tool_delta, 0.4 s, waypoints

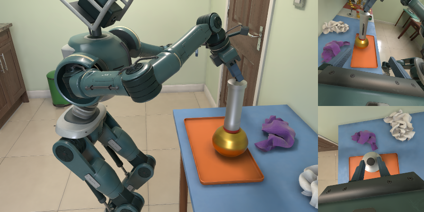R 259 351 867, 53 84 11, 19 0 -98, 35. L 223 371 1180, -9 45 -89, -100 -1 9, 110. Base. Camera 672, -1 47 88, 100 2 0

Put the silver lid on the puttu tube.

R501500495500499500502 L500500500 B500500500
